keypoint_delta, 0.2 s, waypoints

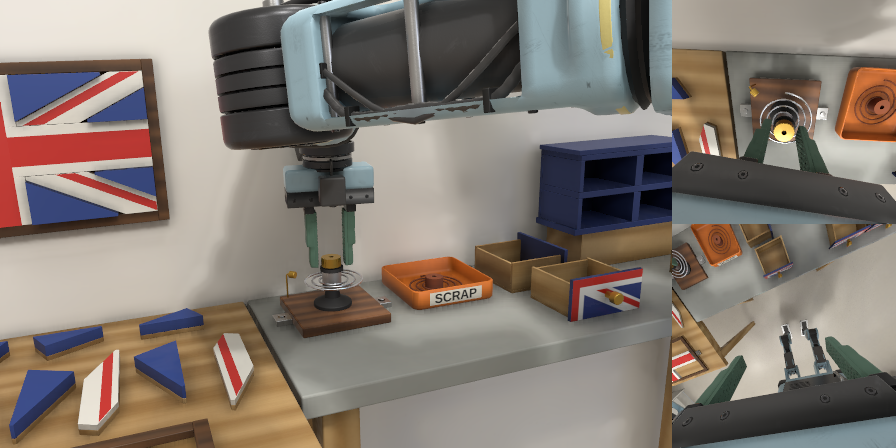R 352 -59 560, 0 100 0, 98 0 17, 110. L -16 235 747, 0 100 0, 99 0 15, 35. Camera 317, -1 25 97, 100 4 0

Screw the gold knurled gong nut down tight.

R500500500 L499500500491499526513500475
